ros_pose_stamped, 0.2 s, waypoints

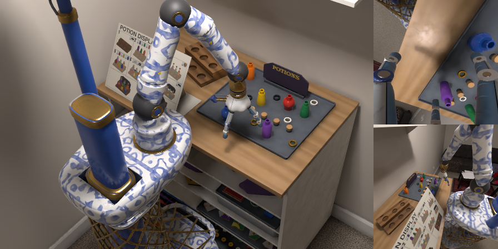R 333 -179 104, 2 0 -100, 100 0 2, 142, tips 0 -82 147, 71 41 147, -72 41 147. Base. Camera -718 -935 1409, 50 49 -71, 65 -76 -7
pose: {position: {x: 0.3328, y: -0.1793, z: 0.1041}, orientation: {x: 0.706, y: 0.708, z: 0.004, w: 0.006}}
gripper: {position: 0.1421}
thumb: {thumb_x: 0.0000, thumb_y: -0.0822, thumb_z: 0.1465}
index: {index_x: 0.0711, index_y: 0.0408, index_z: 0.1468}
middle: {middle_x: -0.0715, middle_y: 0.0408, middle_z: 0.1468}
base: {forward: 0.0000, left: 0.0000, turn_left: 0.000}

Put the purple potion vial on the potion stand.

pose: {position: {x: 0.3506, y: -0.1942, z: 0.1049}, orientation: {x: 0.706, y: 0.708, z: 0.004, w: 0.006}}
gripper: {position: 0.1354}
thumb: {thumb_x: 0.0000, thumb_y: -0.0733, thumb_z: 0.1465}
index: {index_x: 0.0641, index_y: 0.0368, index_z: 0.1468}
middle: {middle_x: -0.0635, middle_y: 0.0368, middle_z: 0.1468}
base: {forward: 0.0000, left: -0.0001, turn_left: 0.000}
